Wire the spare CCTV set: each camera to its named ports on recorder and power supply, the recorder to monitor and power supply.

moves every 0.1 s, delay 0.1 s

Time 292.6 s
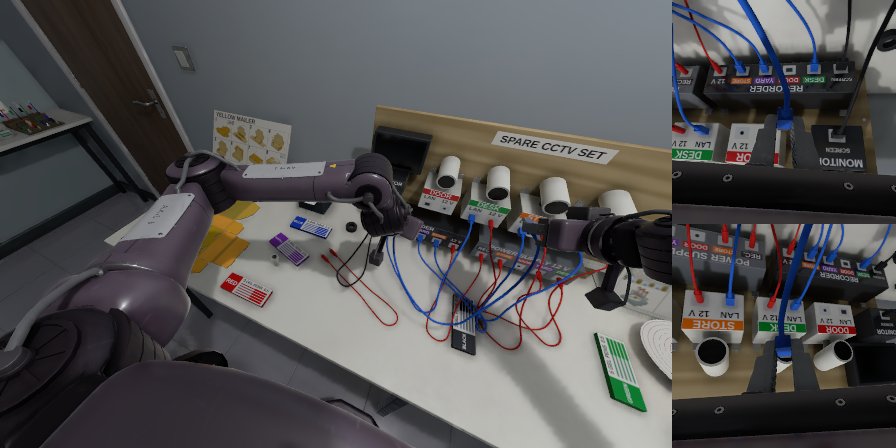C546 R600585329506564576400500507014e626561212 L547614354539571558417500556014e446560331 E524546

L514546508497493502500e526517498
L511545514496493501500e521517496
L509542522497493501500e519515496
L508540528498495501500e518514495
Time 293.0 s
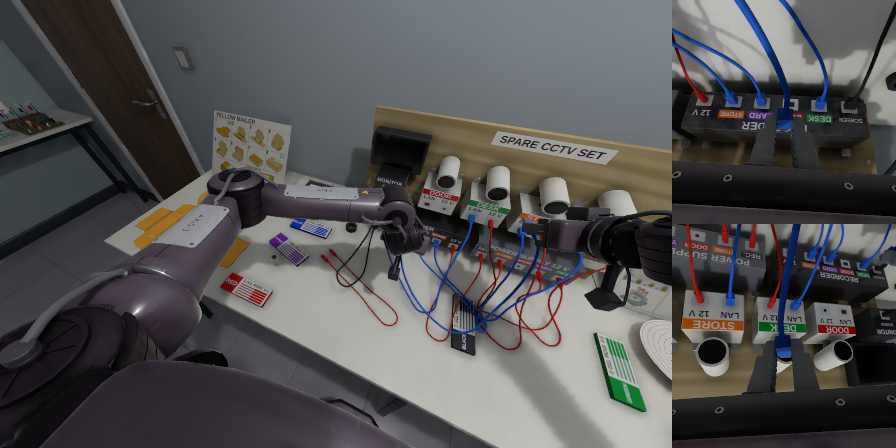C546 R600585329506564576400500507014e626562212 L553634361530575559411500546014e457568330 E524546

L508534530498497500500e517510495
L509525529499498500500
L507516523
L505509516
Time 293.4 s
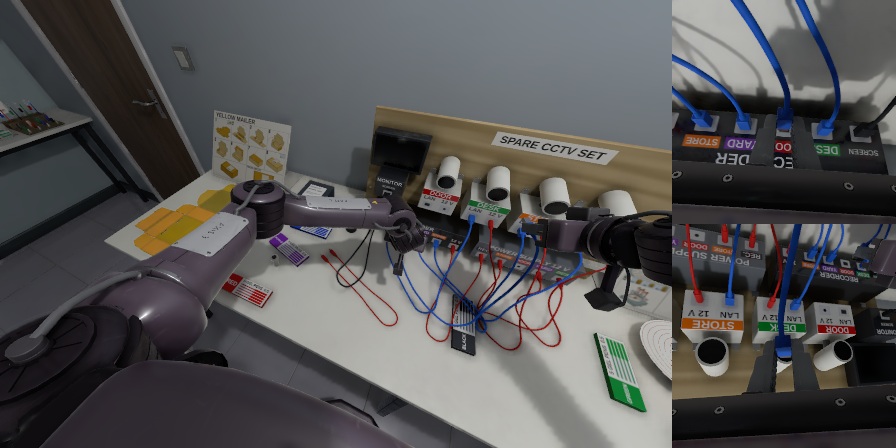C546 R600586329506564576400500507014e626561212 L557646371527577558409499542014e463571328 E524546

L502502509500500499500
hold
hold
hold
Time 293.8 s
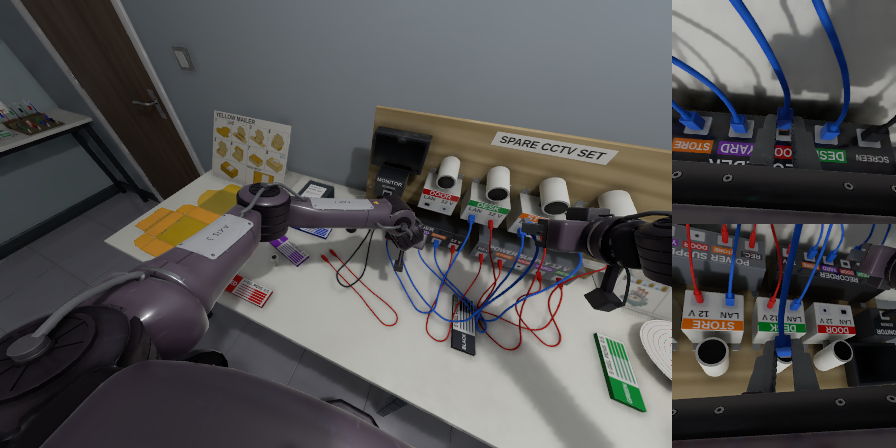C546 R600585329506564576400500507014e626562212 L559648375527577558409500542014e465572327 E524546

hold
hold
L498499500
hold
L498499500
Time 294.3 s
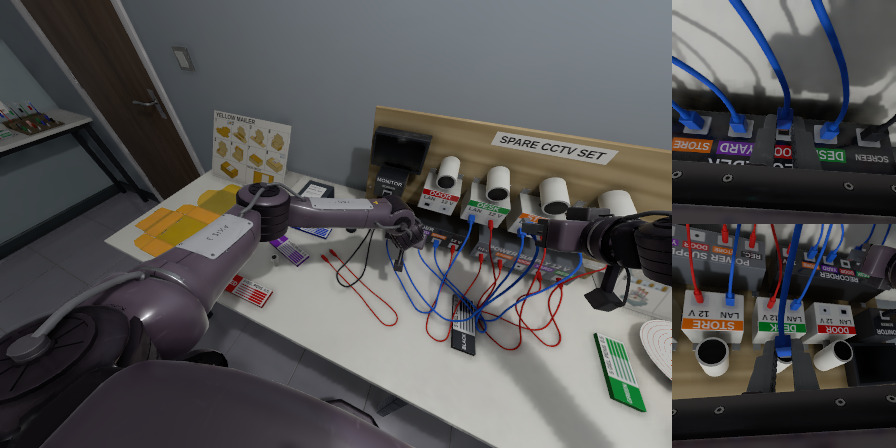C546 R600586329506564576400500507014e626562212 L558648375527577558409500542014e465572327 E524546

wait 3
L498499501
L499500503499500501500
L500500504
L502499505
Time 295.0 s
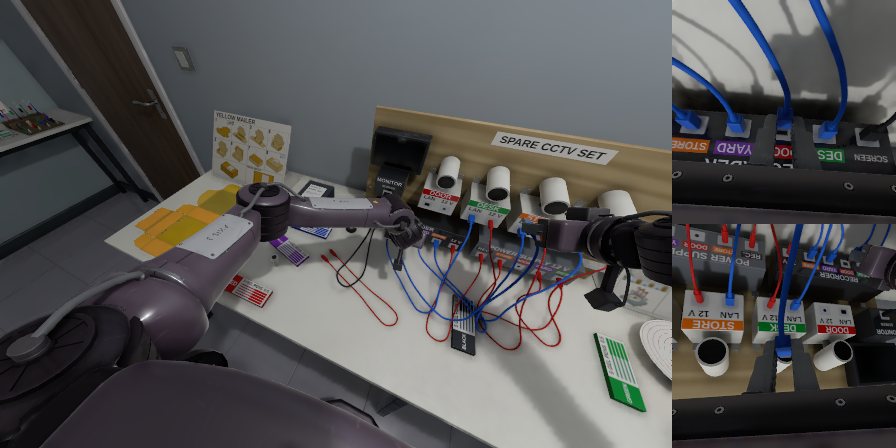C546 R600585329506564576400500507014e626562212 L558648376526577558409499542014e466572327 E524546

L502498506
L502498507
L503498509501500499500
L503498509
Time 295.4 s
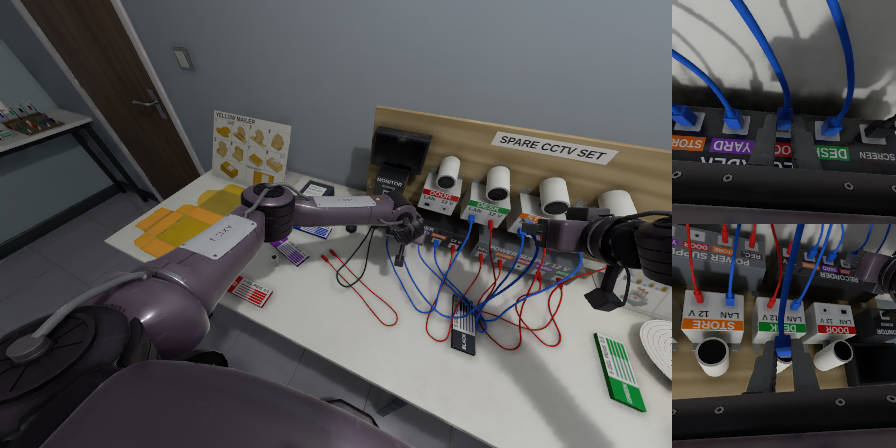C546 R600586329506564576400500507014e626562212 L560648379526577558409499542014e468572327 E524546

L503497509502500499500
L503497510
L503496510503500498500
L503496511
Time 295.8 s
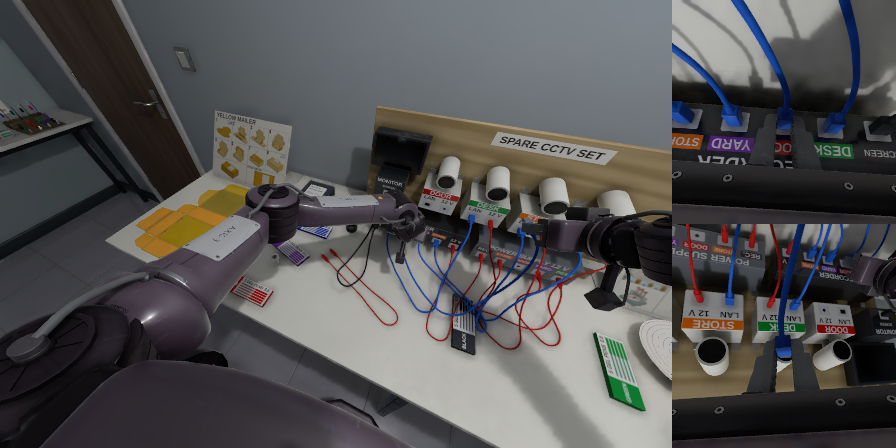C546 R600585330506564576400500507014e627562213 L561648382526578557410499543014e470572327 E524546

L503496510
L502496508503499498500
hold
hold
L500498504502500499500
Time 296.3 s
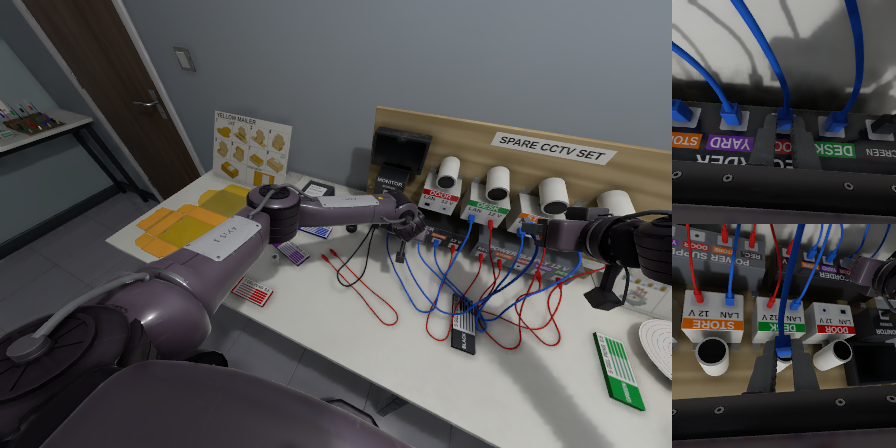C546 R600585330506564576400500507014e627562213 L562648382527577558410499543014e471572327 E524546

L499499500500500500514e503498500
Le503497500
L499499500
L498500499
